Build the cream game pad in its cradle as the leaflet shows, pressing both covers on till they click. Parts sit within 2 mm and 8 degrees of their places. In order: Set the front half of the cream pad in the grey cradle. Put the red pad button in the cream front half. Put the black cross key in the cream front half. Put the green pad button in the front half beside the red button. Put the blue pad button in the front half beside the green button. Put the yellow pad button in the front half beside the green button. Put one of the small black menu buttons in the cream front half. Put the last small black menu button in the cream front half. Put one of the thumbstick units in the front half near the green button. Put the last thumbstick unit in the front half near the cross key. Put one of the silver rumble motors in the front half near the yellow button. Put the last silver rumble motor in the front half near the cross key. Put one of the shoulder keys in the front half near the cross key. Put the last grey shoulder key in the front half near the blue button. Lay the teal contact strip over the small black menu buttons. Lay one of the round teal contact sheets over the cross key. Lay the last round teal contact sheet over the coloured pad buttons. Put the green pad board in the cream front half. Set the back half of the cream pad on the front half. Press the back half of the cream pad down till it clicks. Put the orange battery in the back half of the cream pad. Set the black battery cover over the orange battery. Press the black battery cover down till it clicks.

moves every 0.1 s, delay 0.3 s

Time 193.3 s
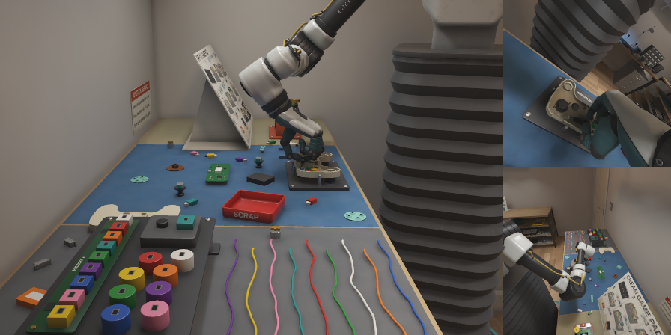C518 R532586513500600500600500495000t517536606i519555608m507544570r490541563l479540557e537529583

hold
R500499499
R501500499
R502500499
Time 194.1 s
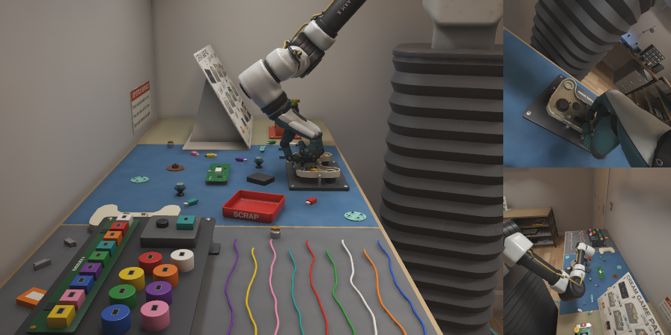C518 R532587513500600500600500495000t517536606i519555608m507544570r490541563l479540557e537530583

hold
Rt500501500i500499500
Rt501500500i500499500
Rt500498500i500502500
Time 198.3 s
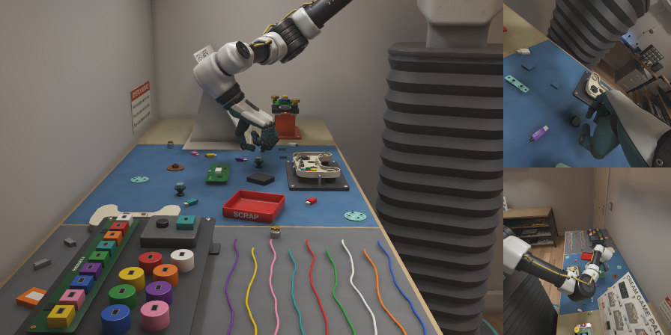C518 R505584530500600500600500494003t517534607i519560608m507544574r490540566l479539559e527520590

hold
R502504498
R502508499t500494500i499506500
R502510499t500490501i498510499
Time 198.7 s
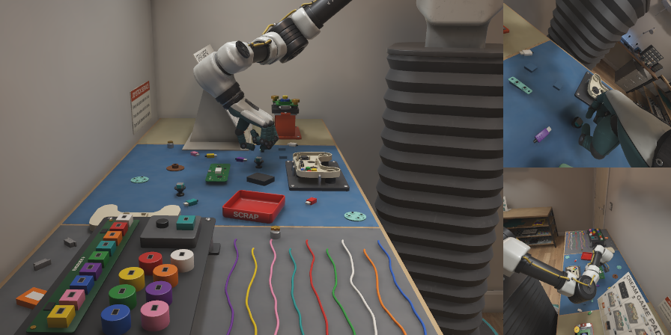C518 R505584531500600500600500494003t517534607i519560608m507544574r490540566l479539559e527520590

R501507500
R501504500t500495500
Rt500498499
hold
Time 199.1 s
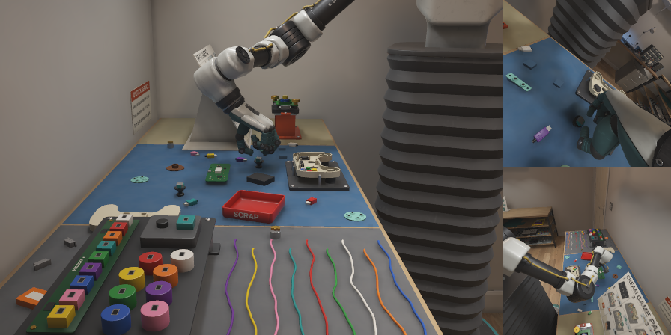C518 R505587530500600500600500494011t517529607i518565608m507544574r490540566l479539559e528522589

R501499500
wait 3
R503503503
R504507505
R504508505
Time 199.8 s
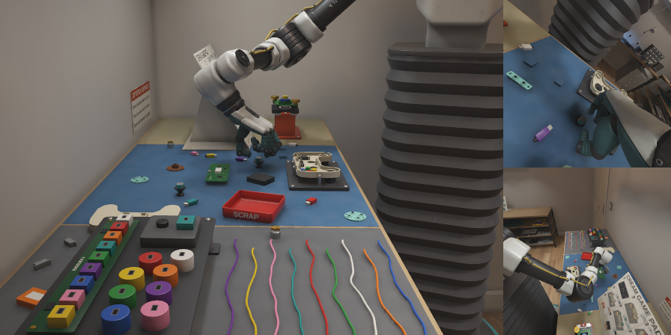C518 R505589530500600500600500494018t517524607i517570607m507544574r490540566l479539559e529523588

R502506502
R501503500
R501501499
hold
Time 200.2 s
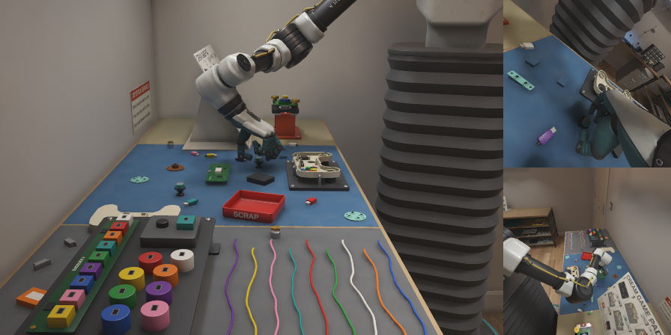C518 R506591532500600500600500494018t517524607i517570607m507544574r490540566l479539559e530524589

hold
Rt500505500i500495500
hold
hold
Rt500502500i500495500
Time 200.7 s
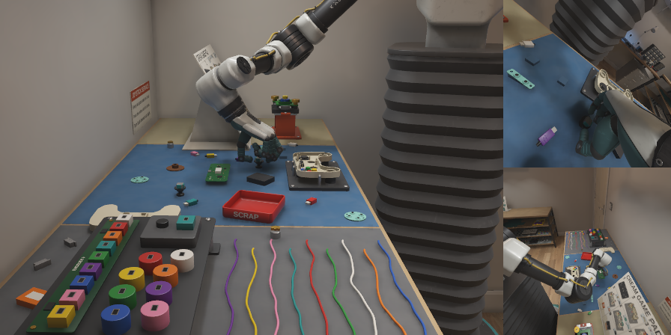C518 R506592532500600500600500494018t517524607i517570607m507544574r490540566l479539559e530525588

Rt500502500
Rt500501500i500498500
Rt500500499i500499499m500500499r500500499
Rm500500497r500500498l500500498
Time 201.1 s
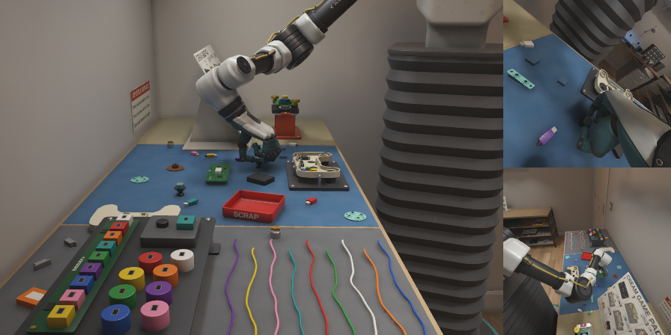C518 R506592532500600500600500494011t517528607i518565608m507544574r490540566l479539559e530525588

Rt500502499i500497499r500500497
Rm500500497r500500497l500500497
R501498500m500500497
R501496500r500501498l500501498
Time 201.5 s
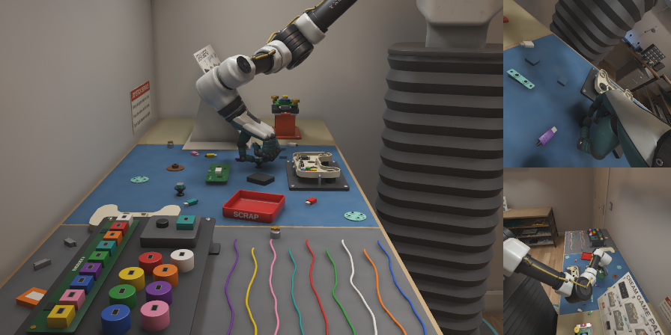C518 R506592532500600500600500494010t517528606i518563607m507544573r490540565l479539559e530525588

R501494500
R501490500
R502488500
R502487500
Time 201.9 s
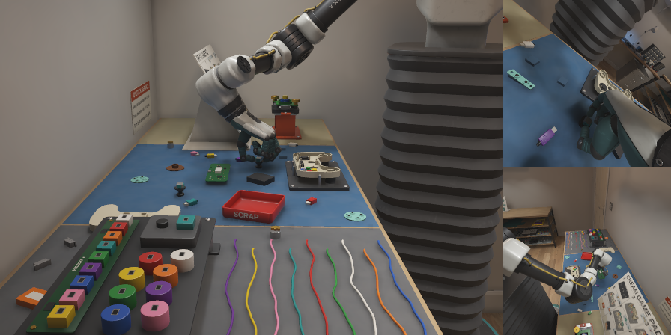C518 R506592532500600500600500494010t517529607i518563608m507544569r490540562l479540556e530524589

R501489500
R501492500
R500494500
hold
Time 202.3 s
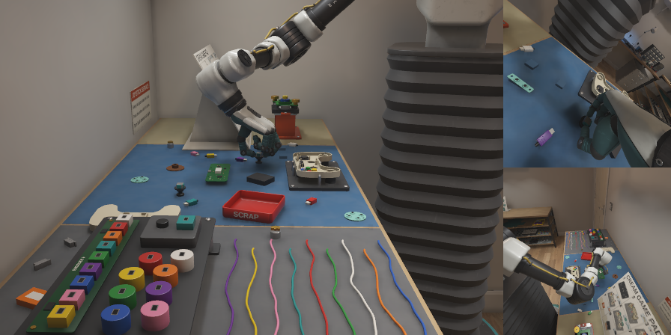C518 R506589532500600500600500494010t517529607i518563608m507544569r490541561l478540555e528522591

hold
hold
R503487498
R507476495500502500500
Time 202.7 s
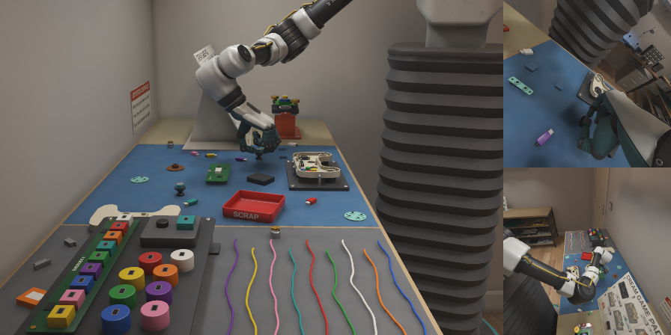C518 R506586532500600500600500494010t517529607i518563608m507544569r490541561l478540555e527521591

R515471489500512501500
R524477483500524500500
R528484481500532500500
R528490481500535499500
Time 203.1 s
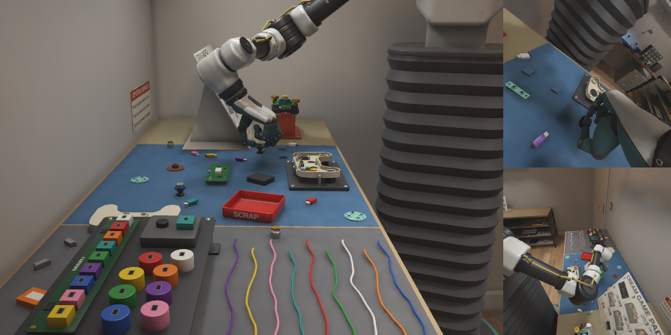C518 R508581531500600500600500492010t517529607i518563608m507544569r490541561l478540555e526518593

R525495482500535500500
R524498482500536500500
R523499483499536500500
R523500483499535500500
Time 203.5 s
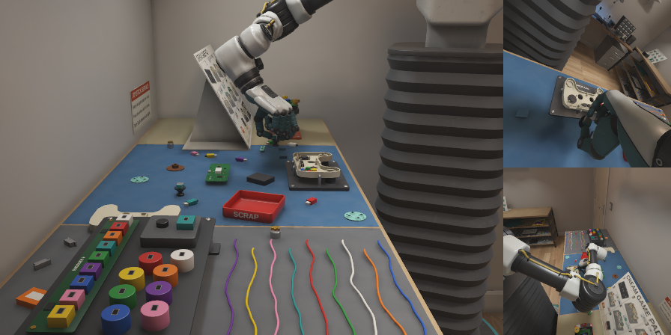C518 R517576524500600501588501453010t517529607i518563608m507544569r490541561l478540555e521507602

R525501482499535500500
R528502480499535500500
R527505480499530500500
R525508481500525500500
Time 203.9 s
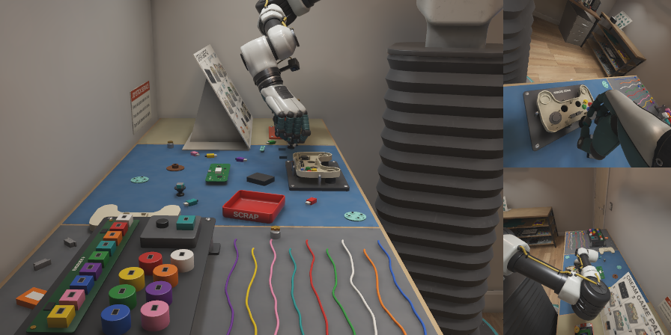C518 R526576518500600501558501418010t517529607i518563608m507544569r490541561l478540555e521500609

R518510486500515501500
R510511491
R503509496
hold
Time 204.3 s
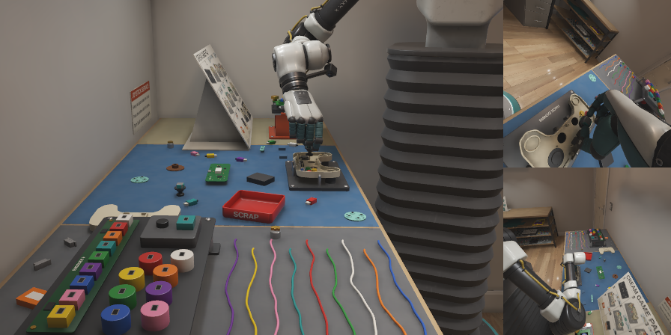C518 R536578511501600501523500403010t517529607i518563608m507544569r490541561l478540555e540524612

hold
hold
hold
R501500500501500496500
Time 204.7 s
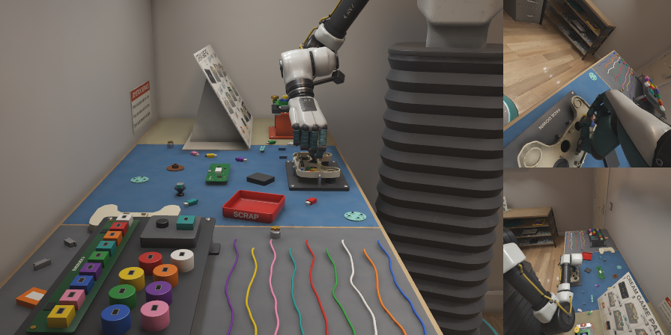C518 R537581509500600500521500402010t517529607i518563608m507544569r490541561l478540555e550532609

R500501500502499494500
R499502500501499495500
R499504499
R500506499500500499500
R501506499
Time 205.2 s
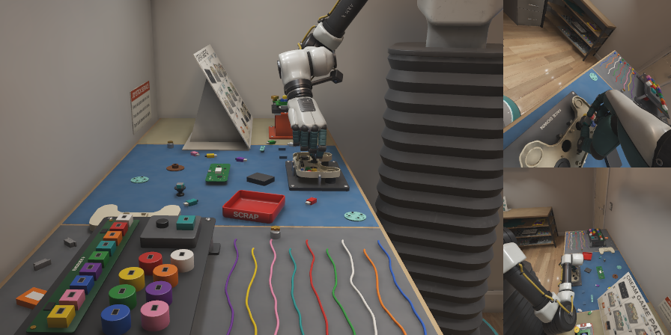C518 R537581510504600501521501402010t517529607i518563608m507544569r490541561l478540555e548531609

R502505499
R501504499
R501503499
R500503499
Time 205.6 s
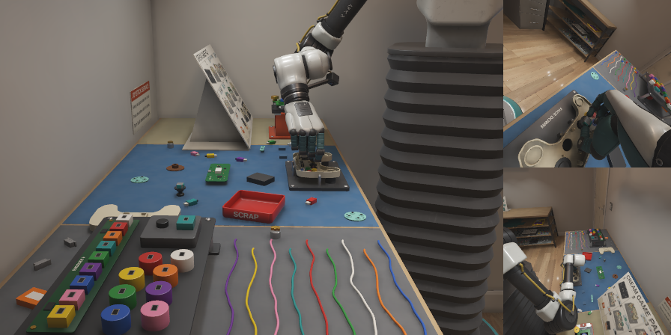C518 R537583510506600502522500402010t517529607i518563608m507544569r490541561l478540555e548531608

R501502499
R501502499
R501501499
hold
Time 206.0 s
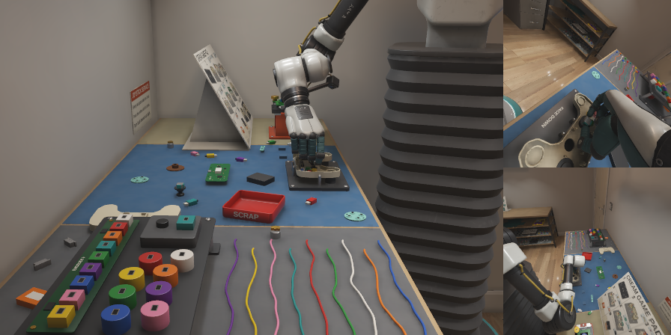C518 R537586510507600502522500402010t517529607i518563608m507544569r490541561l478540555e549532608

hold
hold
Ri500498499
Rt500501500i500499500
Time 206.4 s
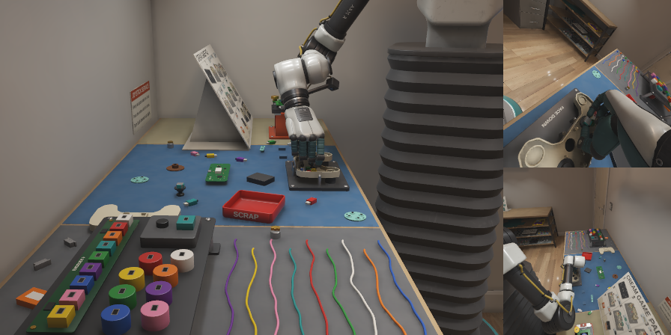C518 R537586510507600502522500402010t517529607i518563608m507544569r490541561l478540555e550533608

Rt500498500i500502500
Rt500496500i500504500
Rt500497500
Rm500500503r500500502l500500502
Rm500500504l500499503
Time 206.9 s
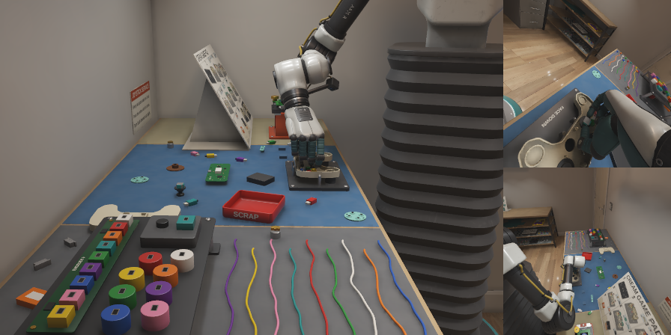C518 R537586510507600502522500402011t517528607i518564608m507544569r490541561l478540555e550533608

Rm500500504
Rm500500503r500500502l501499502
hold
Rr500500502l500500501
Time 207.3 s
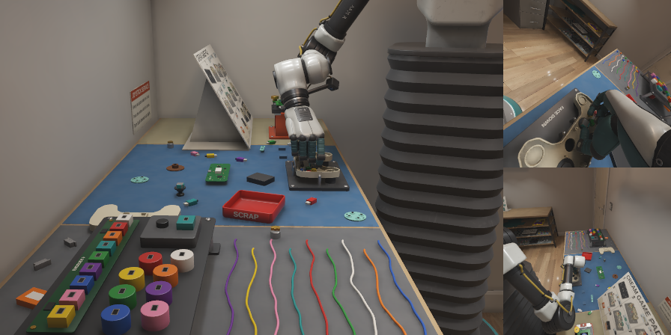C518 R537586510507600502522500402015t517526607i518567608m507544572r490541563l478540557e550533608

R501498500500501500500t500503500i500499500r500500502l500500501
R501494500499504502500t500506498i500494498m500500499r499500500l500501500
R501489500497508504500t500503500i500497500m499500500r500500501l500500501
R502489500495510504500t500508497i501492497m500500499r500500499l500500499
R502493501495510504500t500500501i500501501m500500501r500500501l500499500
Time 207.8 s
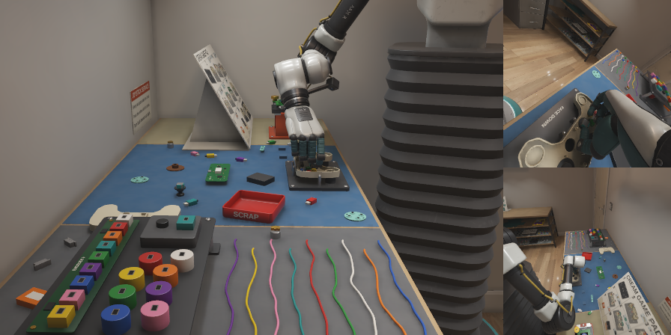C518 R537586510507600502521500402013t517527607i518567608m507544574r490540566l479539559e550533608

Rt501504498i501494498m500500499r500500499l500500499
R501500500499503502500t500496501i499503501m500500501r500500501l500500501
hold
hold
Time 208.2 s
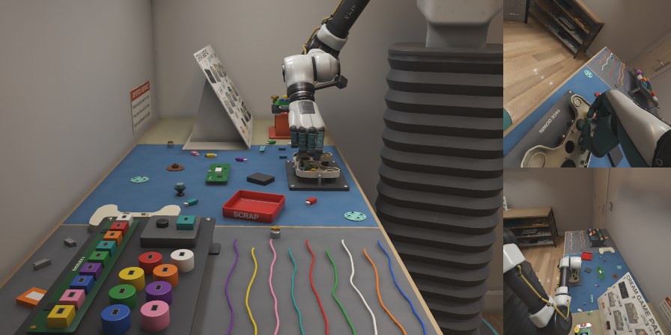C518 R537583510501600495509495401005t517533606i518562607m506544574r490540566l478539559e553532612

hold
hold
R500504498
R500508498500500499500
R500508499
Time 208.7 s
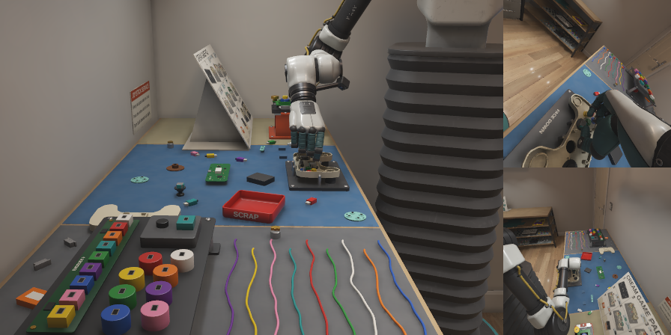C518 R537583510500600495508495400009t517530606i518564607m506544574r490540566l478539560e555533613

R501505499
R501502499
R501501499
hold
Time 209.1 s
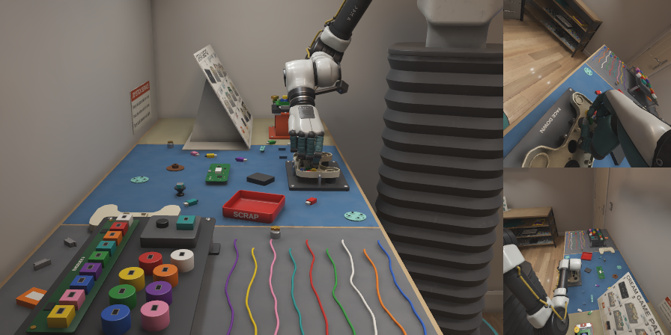C518 R536586510501600495508495400009t517529606i518564607m506544574r490540566l478539560e556534612

Rt500505501i500496501
hold
Rt500504500i500496501
Rt500502499i500495500
Ri501495500
